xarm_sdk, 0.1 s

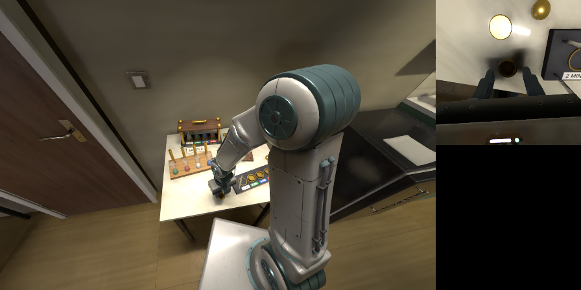R 288 211 41, -1 -1 -100, 63 -78 0, 48. Base. Head 13 48. Camera 1 168 693, 65 15 -74, 22 -98 0
arm.set_servo_cartesian([287.5, 211.1, 40.6, 179.8, 0.6, 39.1])
arm.set_gripper_position(369)
base.move(0.0, 0.0, 0.0)
head.move(12.6, 47.9)

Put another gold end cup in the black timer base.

arm.set_servo_cartesian([287.6, 211.3, 37.5, 179.8, 0.6, 39.1])
base.move(0.3, 0.0, 0.0)
